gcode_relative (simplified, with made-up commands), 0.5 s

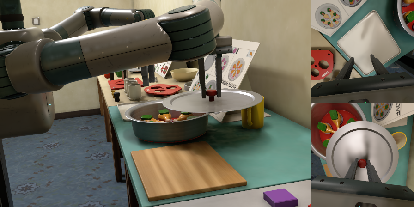R 604 -128 144, 1 -1 -100, 96 -26 1, 33. L 500 347 113, 0 0 -100, -51 -86 0, 64. Base. Camera 244 -1159 391, 17 96 -24, 98 -20 -7

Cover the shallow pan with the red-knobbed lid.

T1 G91 G1 X-74.0 Y91.2 Z-8.6 A0.0 B0.0 C0.0 S23.6
T2 G91 G1 X0.0 Y0.3 Z-0.1
